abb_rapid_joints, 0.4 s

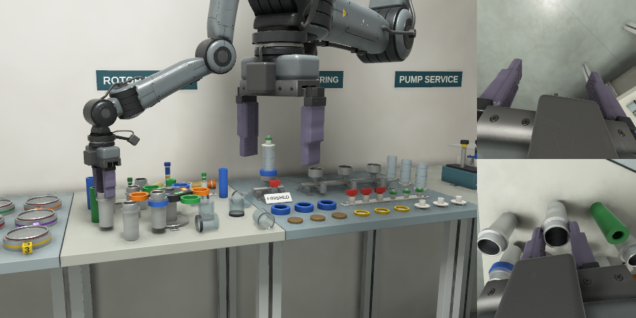R joints 1 4 18 69 -11 -71 -8, 389 -378 105, 0 0 -100, 1 -100 0, 37. L joints 13 2 4 87 6 -100 -10, 505 294 301, 0 0 -100, 0 -100 0, 94. Torso joints 756. Base. Camera 957 655 394, -71 -68 -18, -69 72 0
T_ROB_R: MoveAbsJ [0.8,4.1,18.2,68.8,-11.0,-70.5,-8.2], vmax, fine, tool0;
T_ROB_R: g_MoveTo 37.0;
T_ROB_L: MoveAbsJ [12.9,2.0,3.8,87.3,6.3,-100.3,-10.3], vmax, fine, tool0;
T_ROB_L: g_MoveTo 94.0;
Set_torso [756.2];
Set_base [0.0,0.0,0.0];

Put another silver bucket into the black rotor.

T_ROB_R: MoveAbsJ [-4.1,-0.6,21.7,88.1,-10.0,-84.2,-4.1], vmax, fine, tool0;
T_ROB_R: g_MoveTo 31.0;
